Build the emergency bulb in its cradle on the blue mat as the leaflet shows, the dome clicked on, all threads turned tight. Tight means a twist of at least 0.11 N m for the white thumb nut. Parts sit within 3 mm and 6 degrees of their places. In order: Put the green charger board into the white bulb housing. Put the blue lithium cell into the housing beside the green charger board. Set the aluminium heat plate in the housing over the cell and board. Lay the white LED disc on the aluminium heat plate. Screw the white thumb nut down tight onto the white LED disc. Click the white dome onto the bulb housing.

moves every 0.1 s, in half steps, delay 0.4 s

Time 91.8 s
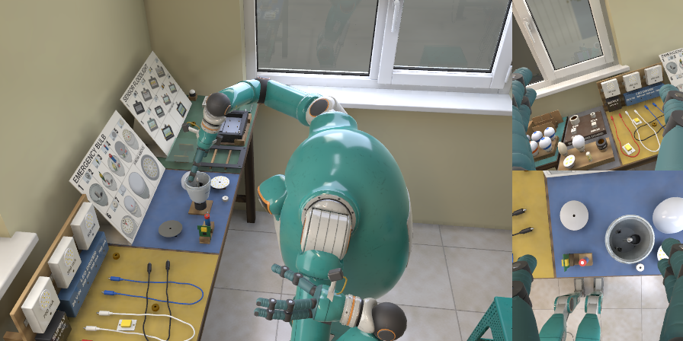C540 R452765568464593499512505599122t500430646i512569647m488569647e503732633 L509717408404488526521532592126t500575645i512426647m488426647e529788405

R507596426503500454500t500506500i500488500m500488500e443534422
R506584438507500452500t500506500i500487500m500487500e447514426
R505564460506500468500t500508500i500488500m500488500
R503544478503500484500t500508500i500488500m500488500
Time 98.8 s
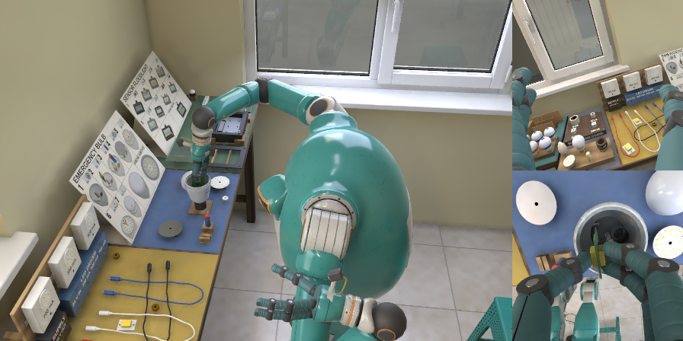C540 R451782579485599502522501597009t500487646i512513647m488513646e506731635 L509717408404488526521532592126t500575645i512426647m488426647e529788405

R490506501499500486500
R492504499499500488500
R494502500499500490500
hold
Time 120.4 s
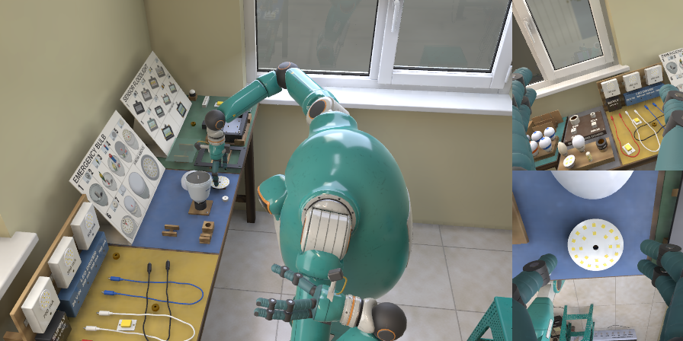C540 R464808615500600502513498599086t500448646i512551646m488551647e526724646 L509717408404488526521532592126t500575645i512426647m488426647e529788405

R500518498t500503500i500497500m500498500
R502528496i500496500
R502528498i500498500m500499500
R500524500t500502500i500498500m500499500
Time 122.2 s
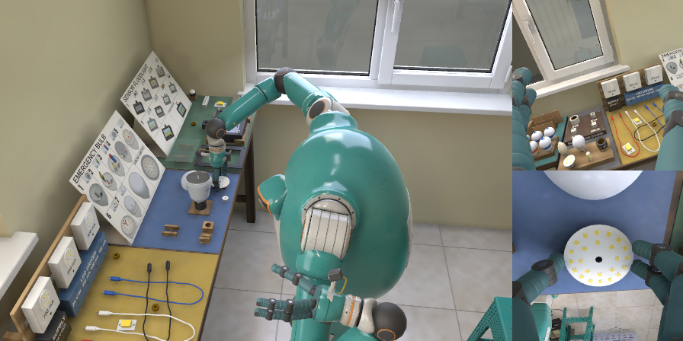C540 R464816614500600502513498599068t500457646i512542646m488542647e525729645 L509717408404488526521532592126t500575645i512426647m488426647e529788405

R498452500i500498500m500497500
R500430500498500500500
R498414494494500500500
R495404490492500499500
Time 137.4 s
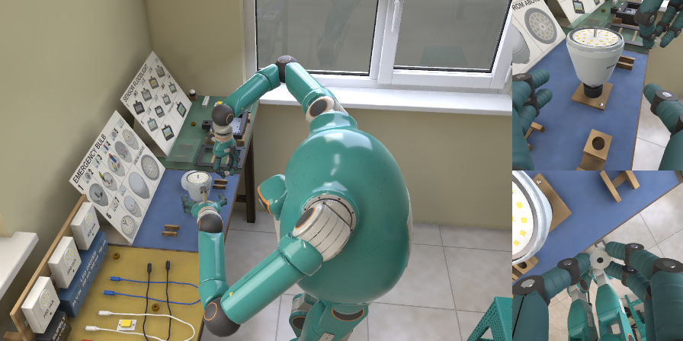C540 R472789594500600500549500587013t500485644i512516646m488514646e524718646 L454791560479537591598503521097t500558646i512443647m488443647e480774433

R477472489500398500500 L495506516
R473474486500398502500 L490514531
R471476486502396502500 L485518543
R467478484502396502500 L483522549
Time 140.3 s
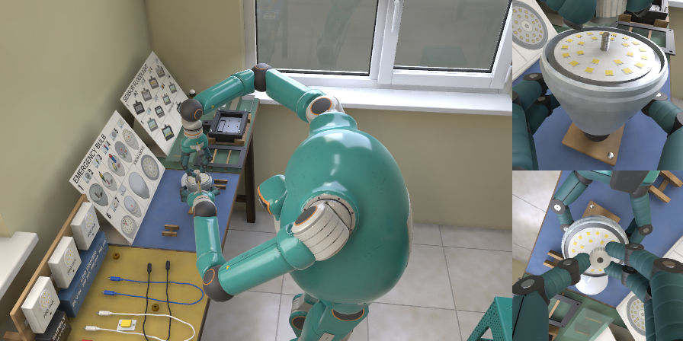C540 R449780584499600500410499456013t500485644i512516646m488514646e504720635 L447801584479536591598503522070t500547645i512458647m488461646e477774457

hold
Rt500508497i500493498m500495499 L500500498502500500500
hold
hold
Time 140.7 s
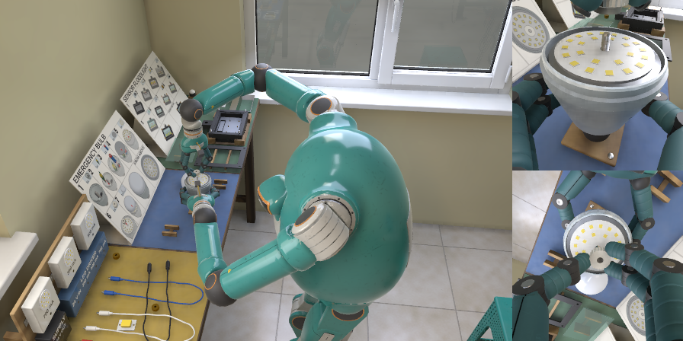C540 R449780584499600500410499456013t500485644i512516646m488514646e504720635 L447801583479529593598501522070t500547645i512458647m488461646e478776455

R500504498502486498500
R500506498504474498500t500508497i500492498m500493498
R500508498504476500500
R500510498502484500500
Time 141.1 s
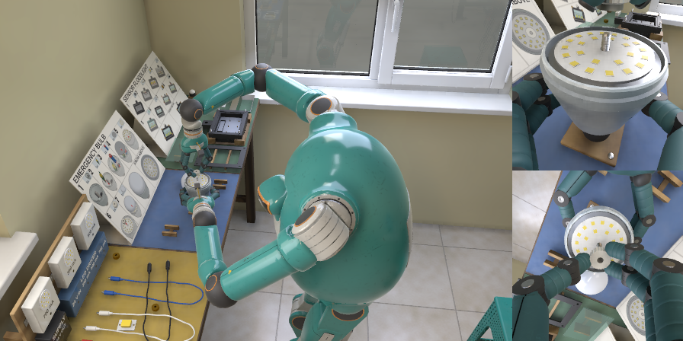C540 R449780584499600500410499456013t500485644i512516646m488514646e504720635 L447801582479527594598500522070t500547645i512458647m488462646e478776455

R500512500502492500500
R500510500
R500510500500500500500
R500512500
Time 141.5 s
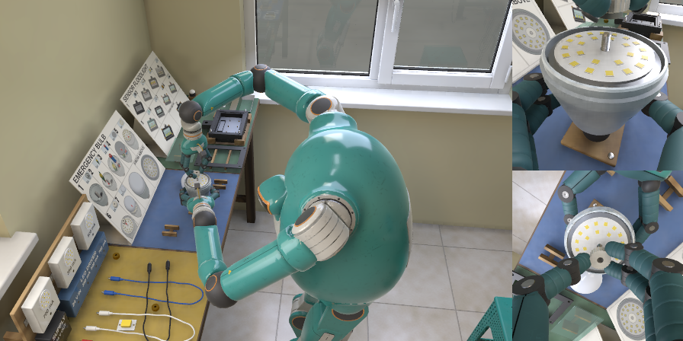C540 R449781583500600502418501443012t500485644i512515646m488514646e503721634 L447801582479527594598500522070t500547645i512458647m488462646e478776455

R500512500
R500510500
hold
hold
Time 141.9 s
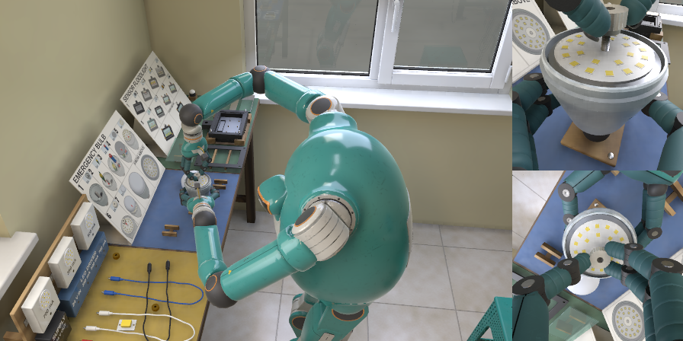C540 R449783583500600502419501441012t500485644i512515646m488514646e503722634 L447801582479527594598500522070t500547645i512458647m488462646e478776455

hold
R500500500500520500500t500511496i500491496m500492497
R502500500500544500500i500490496
R502500500500574500500t500512495
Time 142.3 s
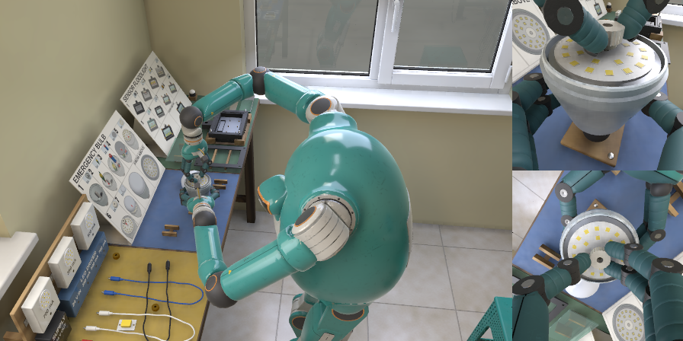C540 R449785583500600502419501441012t500485644i512515646m488514646e503722634 L447801582479527594598500522070t500547645i512458647m488462646e478776455

R500500498500600502500m500492497
R500500498498614502500
R500500496498618502500
R500500498500618502500e498498498
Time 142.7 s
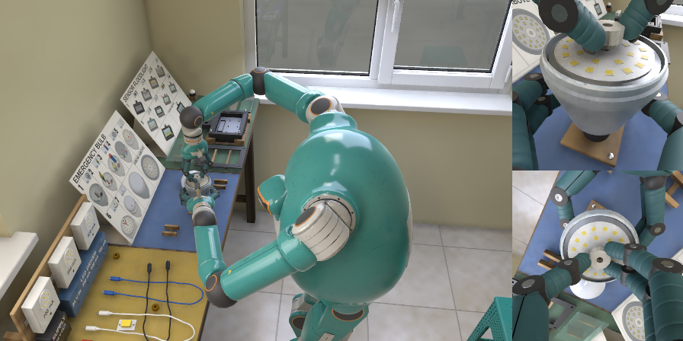C540 R449785583500600502408501461012t500485645i512515646m488513646e503723634 L447801582479527594598500522070t500547645i512458647m488462646e478776455

R498500498500616502500
R498500498498616502500
R498500498498618500500
R496500500498618500500
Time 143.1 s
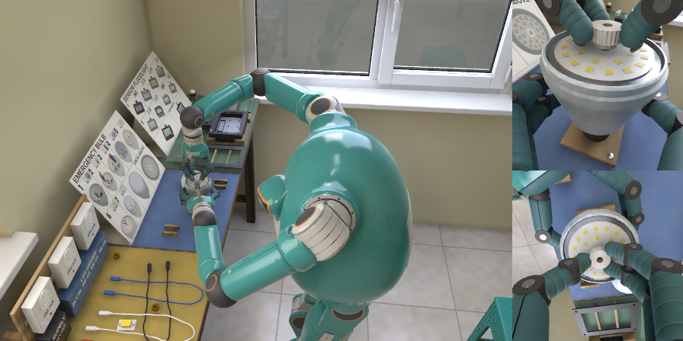C540 R449785583500600502410499543012t500485644i512515646m488513646e502723633 L447801582479527594598500522070t500547645i512458647m488462646e478776455

R496500500500616502500
R498500500500616502500
R498500500500618502500
R498500502498618502500
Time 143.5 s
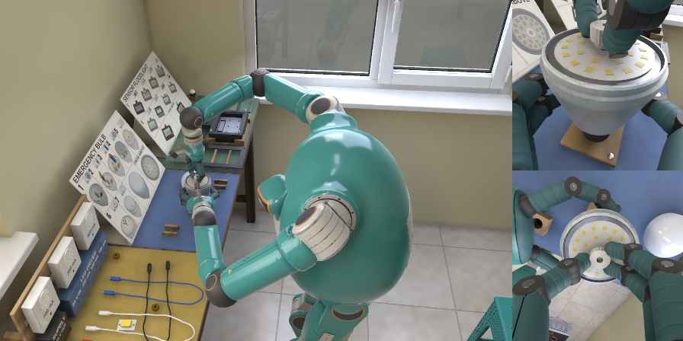C540 R449785582500600502475498597012t500485644i512515646m488513646e502725633 L447801582479527594598500522070t500547645i512458647m488462646e478776455

R498500502498616502500
R498500502500616502500
R498500502500618500500
R500500502498618500500e500498502
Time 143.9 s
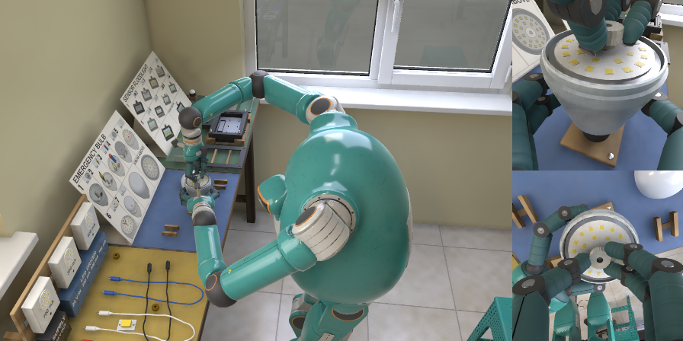C540 R448785582500600502558498581012t500485644i512515646m488513646e502726633 L447801582479527594598500522070t500547645i512458647m488462646e478776455

R500500504498618502500
R502498504500616502500
R502498502500616502500
R502500502500618502500
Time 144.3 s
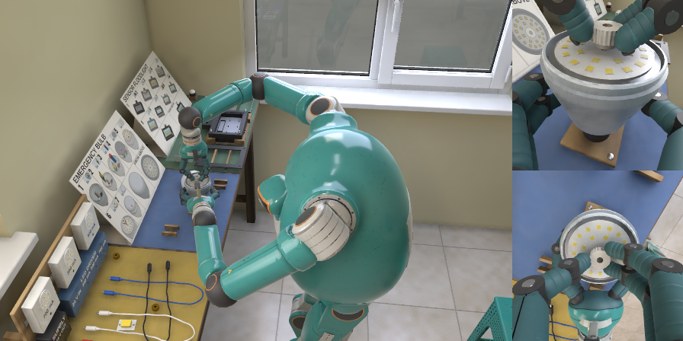C540 R448785583500600502600499507012t500485644i512515646m488513646e502727633 L447801582479527594598500522070t500547645i512458647m488462646e478776455

R502500502498618500500
R502500500498616500500
R502500500500616502500
R504500500500616502500
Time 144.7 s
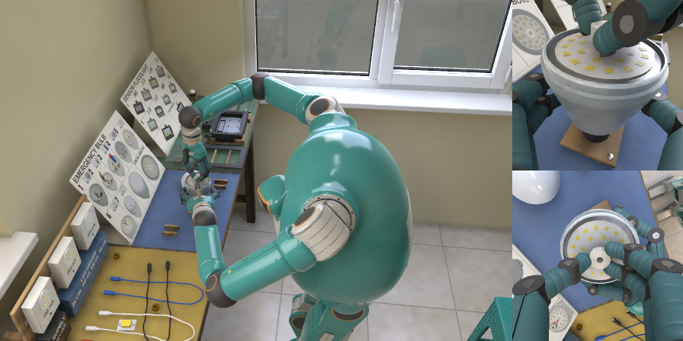C540 R448785583500600502570502428012t500485644i512515646m488513646e503728633 L447801582479527594598501522070t500547645i512459647m488462646e478776455

R504500500500610500500
R502500500500570500500
hold
hold
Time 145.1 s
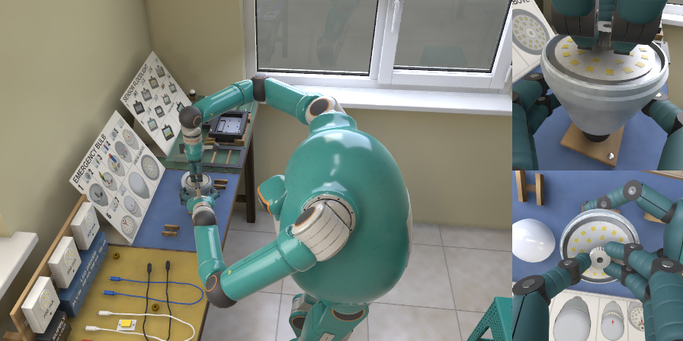C540 R448785583499600502490502401012t500485644i512515646m488513646e503729633 L447801582479527594598501522070t500547645i512459647m488462646e478776455

R502500500500500500500
hold
Rt500509497i500492498m500494498
R500498500500496500500t500503499i500497499m500498499
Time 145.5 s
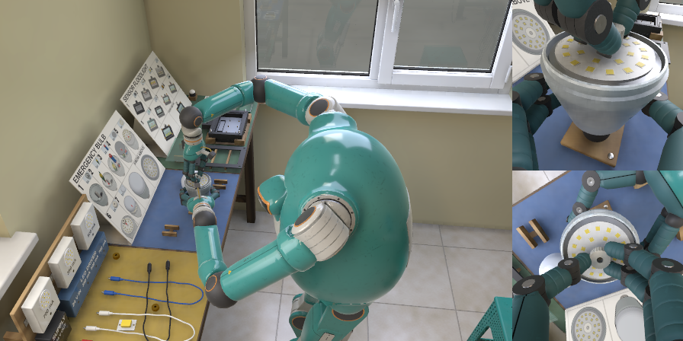C540 R449785583500600502451502413012t500485644i512515646m488513646e503730633 L447801582479527594598501522070t500547645i512459647m488462646e478776455

R500498500500488500500t500499500i500501500m500501500
R500500500500468500500t500498500i500502500m500502500
R500500500500444498500t500497500i500502500m500502500
R498500500500416498500t500498500
R498500500500396498500
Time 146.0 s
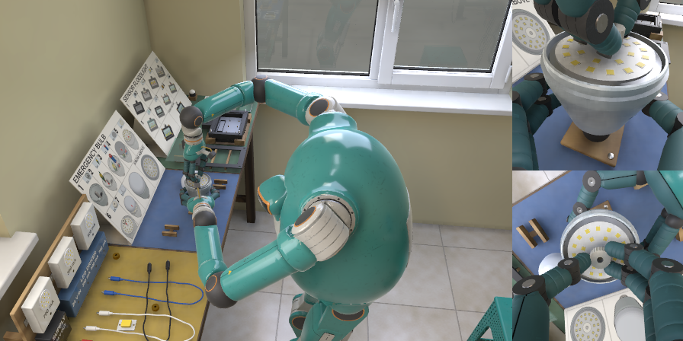C540 R449785583500600502454502411014t500485645i512516646m488515646e503730633 L447801582479527594598501522070t500547645i512459647m488462646e478776455

R498500500502386500500i500500499
R498500500502384500500i500499499
R498500498502384498500
R498500498500384498500m500500499
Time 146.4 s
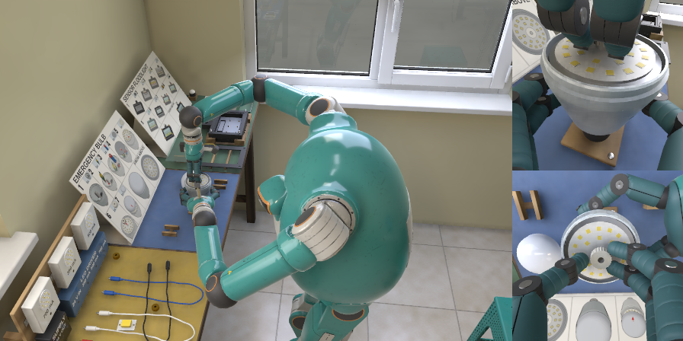C540 R449785583500600502510502401019t500482645i512518646m488517646e503729633 L447801582479527594598501522070t500547645i512459647m488462646e478776455

R498500498500384498500
R498500498502384500500e498488498
R498500496502384500500m500499500
R500498496500386498500
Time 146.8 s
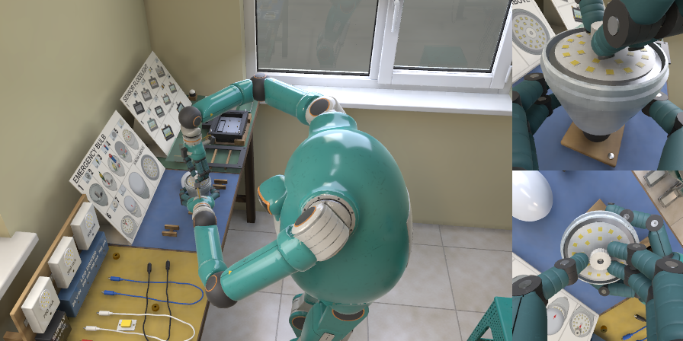C540 R448785583500600502583501444019t500482645i512518646m488517646e502728633 L447801582479527594598500522070t500547645i512459647m488462646e478776455

R502500498500386498500
R502500498500384500500
R502500498502384500500
R502500498502384498500
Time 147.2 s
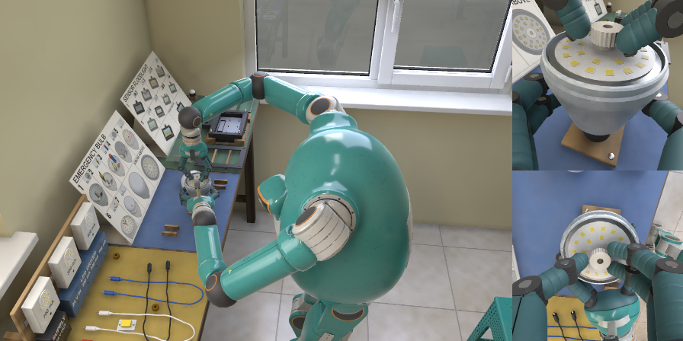C540 R448785583500600502597499526018t500482645i512518646m488517646e502726633 L447801582479527594598500522070t500547645i512459647m488462646e478776455

R502500498502384498500
R502500500500384498500
R502500500500384498500
R502500500500384498500
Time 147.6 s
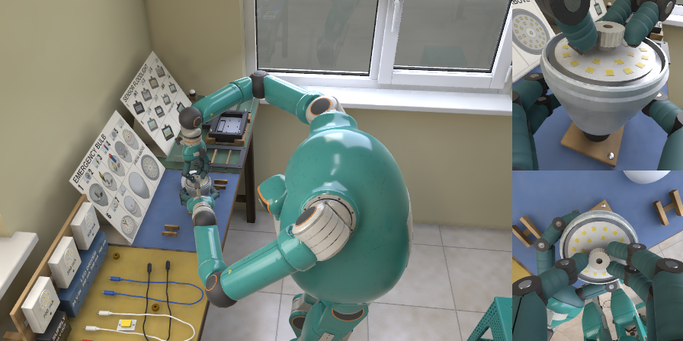C540 R448785582500600502543498590018t500482645i512518646m488516646e502725633 L447801582479527594598500522070t500547645i512459647m488462646e478776455

R502500502500386500500m500501500
R502498502500386500500m500502500
R502500502502384498500e500488502
R502500502502384498500
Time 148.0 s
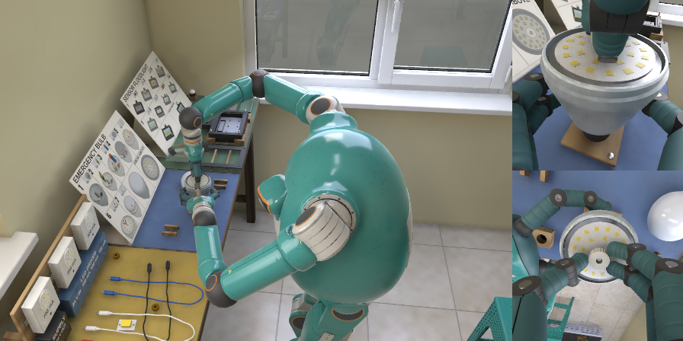C540 R449785582500600502458498591018t500482645i512518646m488516646e502725633 L447801582479527594598500522070t500547645i512459647m488462646e478776455

R500500502500384498500t500499500i500501500
R500498502500384498500i500501501m500501501
R500500502502384500500
R500500502502392500500t500499501
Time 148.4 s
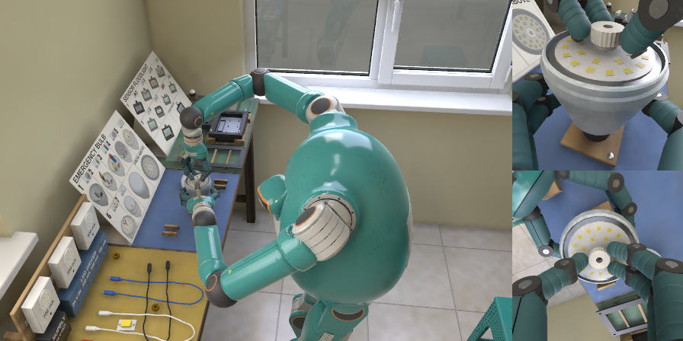C540 R449785583500600502404499528019t500482645i512518646m488518646e502723633 L447801582479527594598500522070t500547645i512459647m488462646e478776455

R500500502500432498500
hold
R500500500500496500500
hold
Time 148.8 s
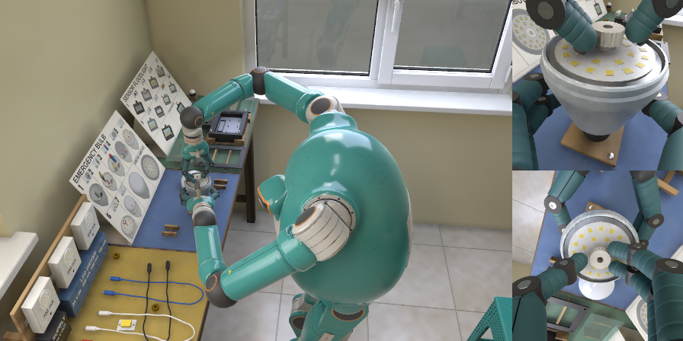C540 R449785583500600502415501447021t500481645i512519646m488519647e503722634 L447801582479527594598500522070t500547645i512459647m488462646e478776455

Rt500505500i500496500m500495500
R500500500500502500500t500506500i500495500m500494500
R500500500500506500500t500506500i500495500m500494500
R500500500500512500500i500501500m500499500
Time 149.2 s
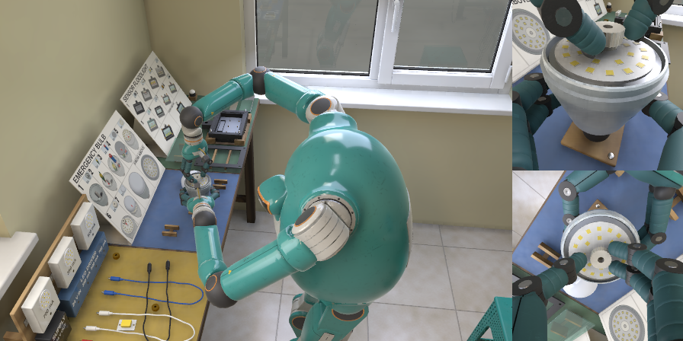C540 R449785583500600502422501438022t500480646i512519647m488519647e503722634 L447801582479527594598500522070t500547645i512459647m488462646e478776455

R500500500500522500500t500506497i500496498m500495498
R500500498500556500500t500511495i500491497m500491496
R500500498500592502500t500514493i500488496m500488495
R500500496498608502500
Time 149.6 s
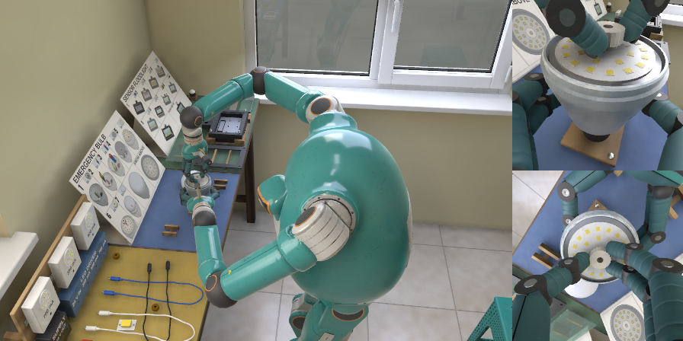C540 R449785583500600502419501441015t500484646i512517647m488516648e503722634 L447801582479527594598500522070t500547645i512459647m488462646e478776455

R500500496498610502500
R500500498498610502500i500488496
R498498498500612502500e498496498
R498498498500612502500
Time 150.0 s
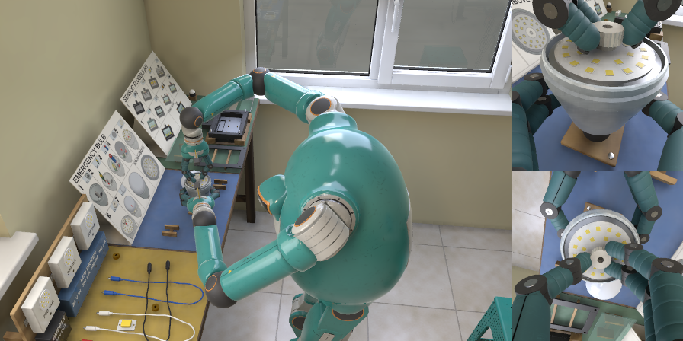C540 R449785583500600502400500496012t500486645i512516646m488514646e503723634 L447801582479527594598500522070t500547645i512459647m488462646e478776455

R496498498498610502500
R498500498498610502500
R498500500500612500500
R496498500498612500500
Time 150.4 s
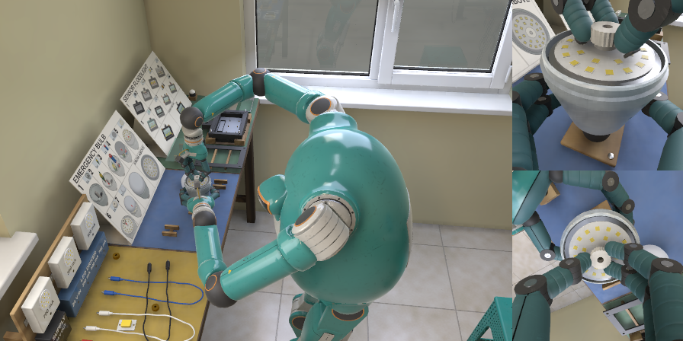C540 R449785582499600502430498571012t500486645i512515646m488514646e502723633 L447801582479527594598500522070t500547645i512459647m488462646e478775455

R496498500498612502500
R498498502500610502500
R498498502500610502500
R498500502500612502500
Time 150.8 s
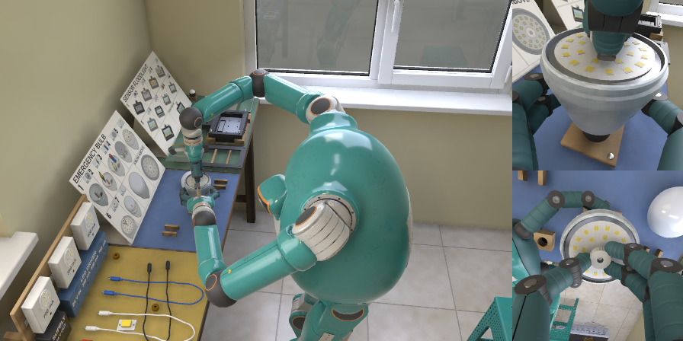C540 R449785582500600502505498600012t500486645i512515646m488514646e502725633 L447801582479527594598500522070t500547645i512459647m488462646e478775455

R498500502498612502500
R500498502498610502500 L500500498
R500498502498610500500
R500500502498612500500
